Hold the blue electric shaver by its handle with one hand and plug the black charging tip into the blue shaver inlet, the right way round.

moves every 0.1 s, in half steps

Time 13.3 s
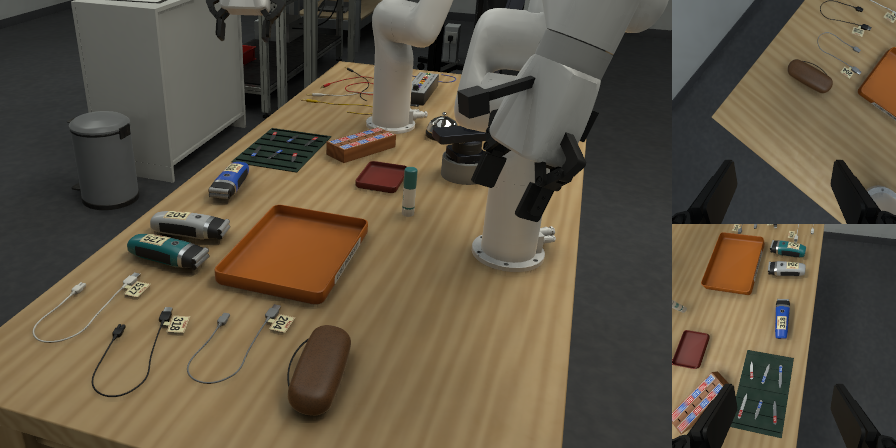C529 R456595622493586450401502517089e557524692 L550593427466593486469503595089e598527539

R500500500500500500485 L500500500500500500460
R501506493504500498500 L485504503501496498460
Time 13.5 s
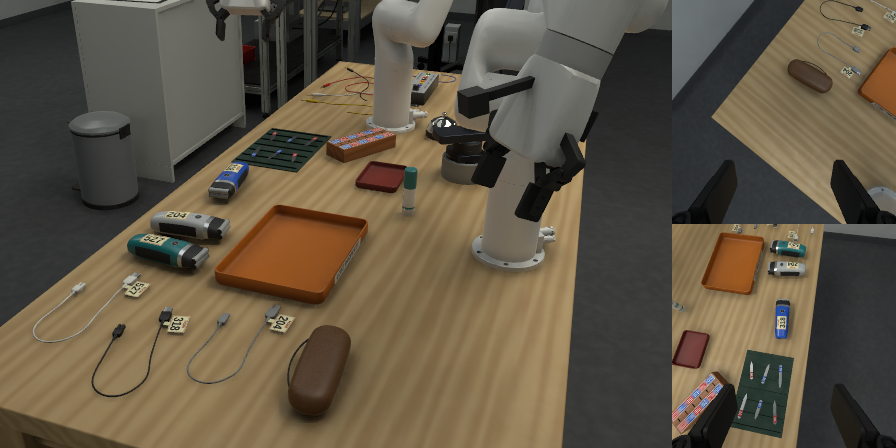C529 R455595622493586450401502517087e557524692 L550593427466593486469503595087e598527539

R498516480510500498500 L464512507503490497460
R497530466518500497500 L436524512505484497460
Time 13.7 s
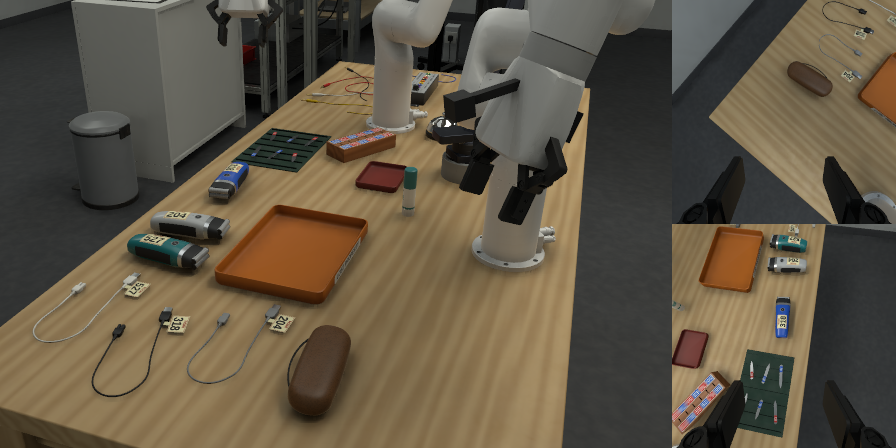C529 R455597619494588454402503517074e556523690 L546594428467593486465502594073e597527539

R494540457527500496500 L416532517508478496460
R495544449529502496500 L401538520509474495466
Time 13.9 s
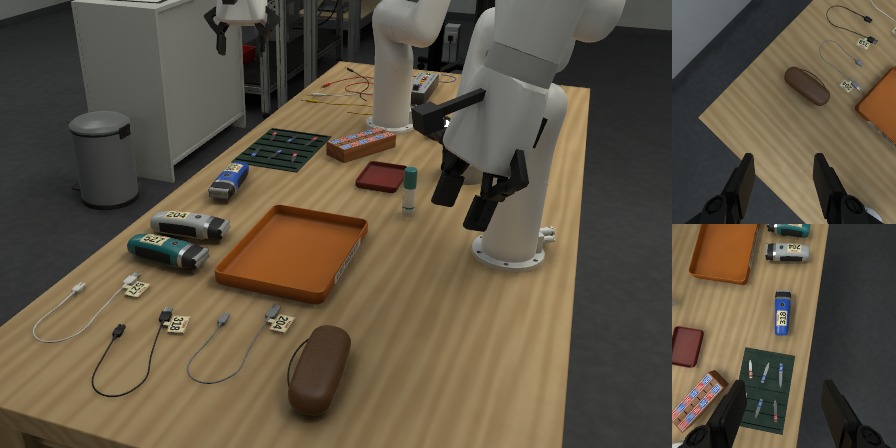C529 R455602615496593463402503517074e551522686 L536598430470594486457500590055e595526537

R494546447531502497500 L398538520508472494500
R493546448531502497500 L398538520507472495500
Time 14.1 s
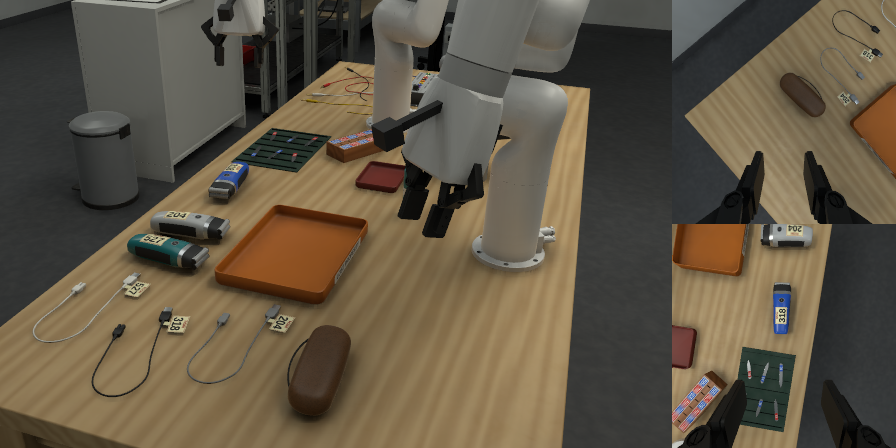C529 R454606609497596473402502519074e546521680 L526602432474595486448498585036e592524534

R494546447532500495500 L397538519507472495500
R495544449531500494500 L400536519507474495500
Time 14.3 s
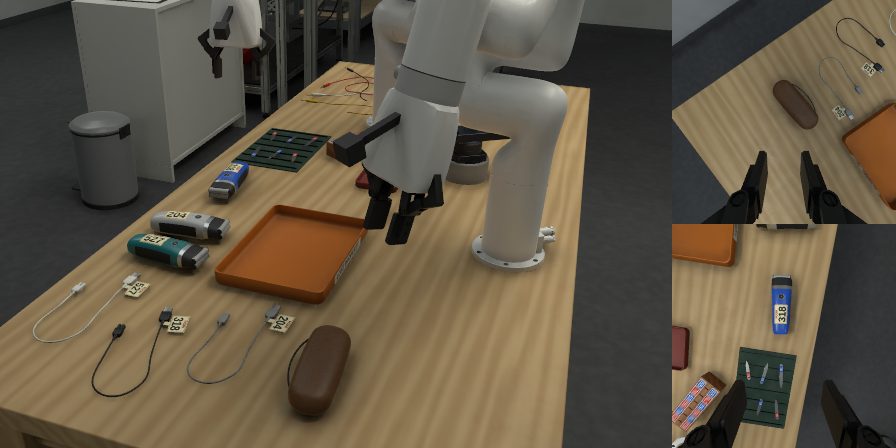C529 R454610606498598481402502519074e540520674 L518605433476596486442497581034e588522529

R494544447531500494500 L398536520508474494500
R494546447529502496500 L398536520509472495500
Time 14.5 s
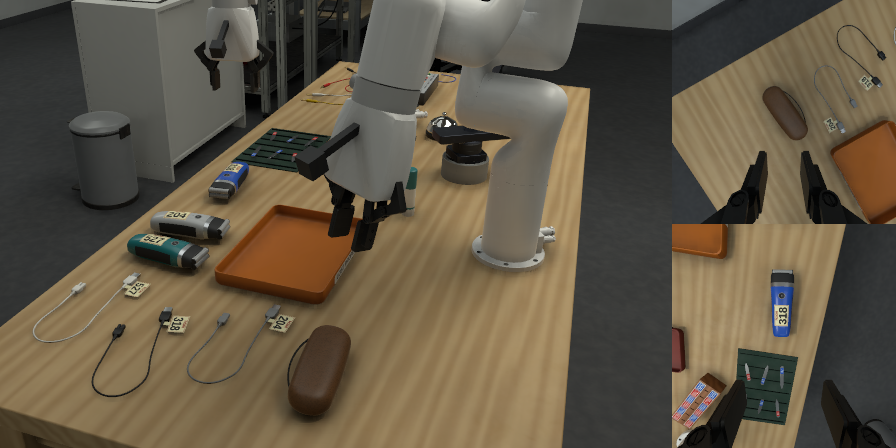C529 R453616599501600494402502519074e533521668 L505609436481597487433496574034e583521524

R494546447529502496500 L398538520509472495500
R493548448531502497500 L398538520507472495500
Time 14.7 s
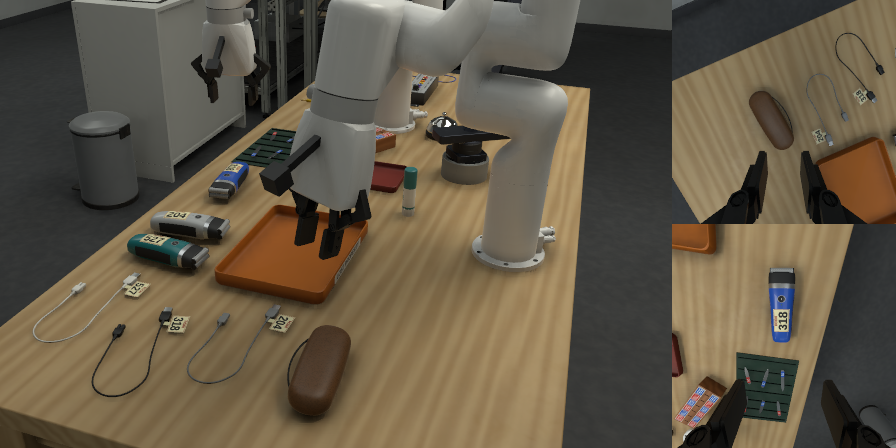C529 R452620593503600505402501520074e527523661 L495613438484598489425495566034e578520517

R494554447532500495500 L398538520507472495500
R494562447529500496500 L397536519508472496500
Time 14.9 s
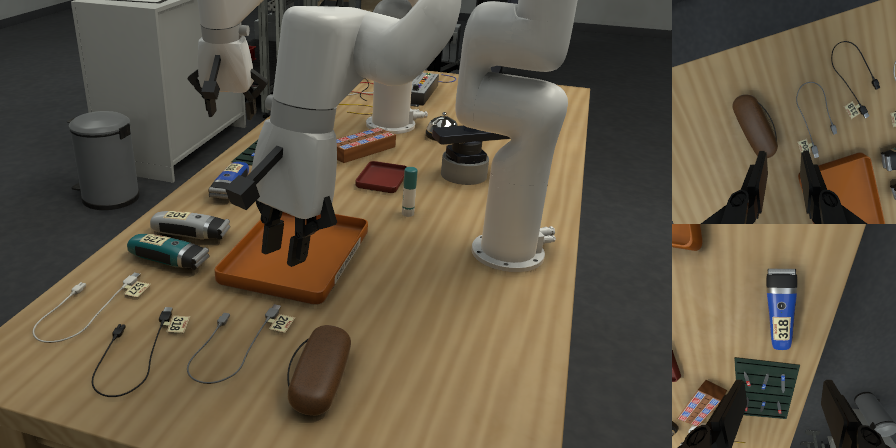C529 R452626588504599516402501521074e520527653 L484617440487599490419495558034e573521509

R496568451527500496500 L397538519509472495500
R497566459521500496500 L398536520508474494500
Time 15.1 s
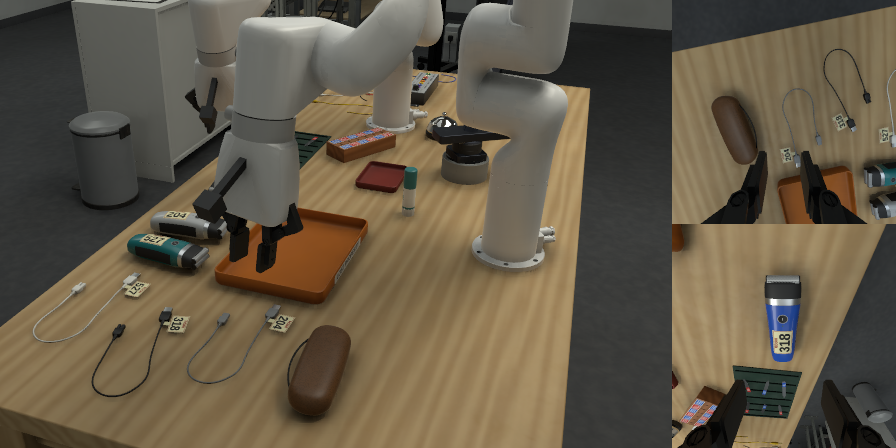C529 R451633583506597525402501521074e514532645 L474621442490599492414495550034e566523501

R497556466518500497500 L398538520508474494500
R496542476513500500500 L398538520508472496500
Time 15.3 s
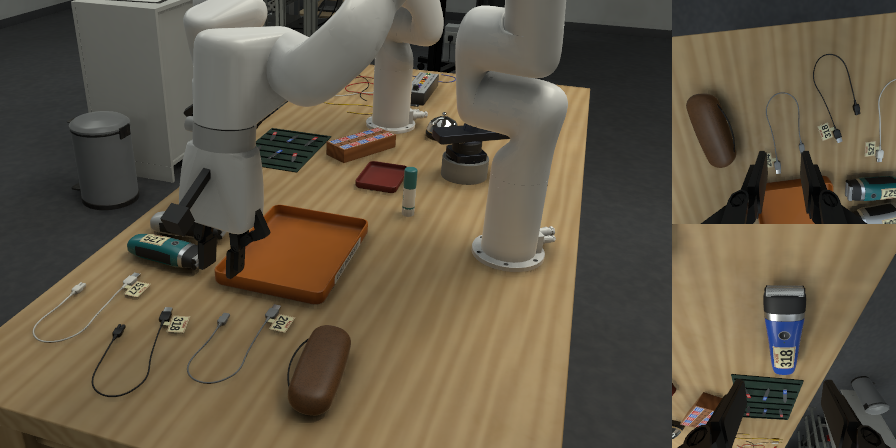C529 R451639580507595531402500521074e510538638 L463625444493600494409496542034e559526494

R495528483507500501500 L400540519508472496500
R498516490504500498500 L403542521507474495500e421558451
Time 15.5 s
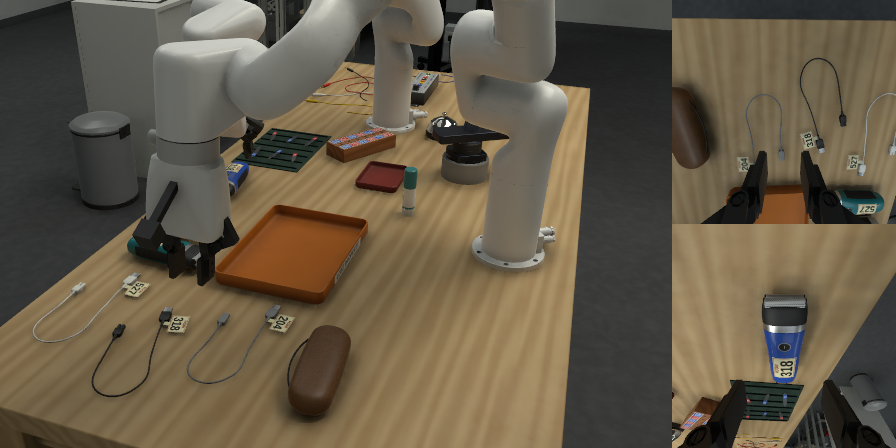C529 R451641578507594533402500521074e509541635 L453629446495600496405496532034e551532488

R498508496 L404546520507476495500
R500504497500500500500 L405554518507476495500
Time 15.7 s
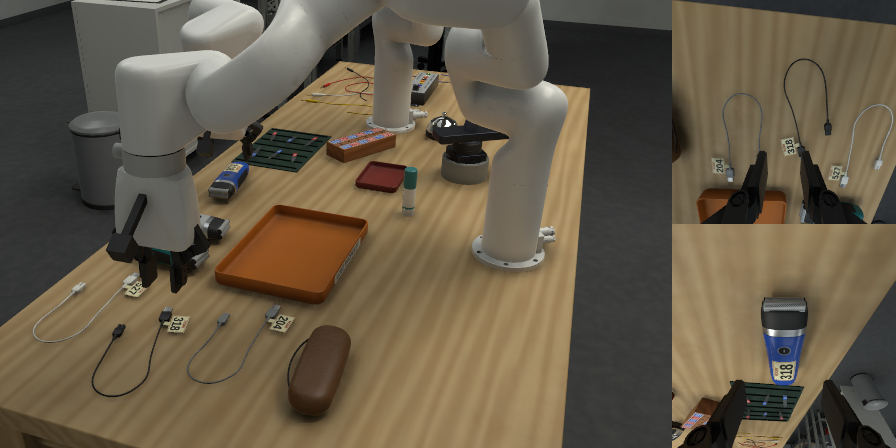C529 R451642578508594533402500521074e508542634 L443634448497600499403498524034e543538484

L405556518507478495500
L416550517505482497500
